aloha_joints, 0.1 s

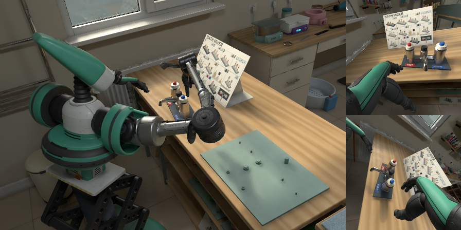R joints 149 77 -113 121 98 -68 21, 478 -235 229, -1 1 -100, 91 42 0, 60, tips 15 9 125, 24 84 125, 6 84 125, -10 40 66, -22 39 59. L joints 42 42 -24 126 57 -76 44, 497 87 109, -6 -46 -89, -97 23 -5, 96, tips 15 12 123, 21 -106 124, 4 -106 125, -13 -107 122, -28 -104 102. Torso joints 171. Base. Camera -527 -834 927, 67 47 -58, 51 -85 -10
[0.740, 0.740, -0.413, 2.191, 0.996, -1.332, 0.765, 1.00, 0.015, 0.012, 0.123, 0.021, -0.106, 0.124, 0.004, -0.106, 0.125, -0.013, -0.107, 0.122, -0.028, -0.104, 0.102, 2.596, 1.336, -1.980, 2.118, 1.707, -1.191, 0.372, 0.63, 0.015, 0.009, 0.125, 0.024, 0.084, 0.125, 0.006, 0.084, 0.125, -0.010, 0.040, 0.066, -0.022, 0.039, 0.059, 0.171, 0.000, 0.000, 0.000]

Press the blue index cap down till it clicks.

done
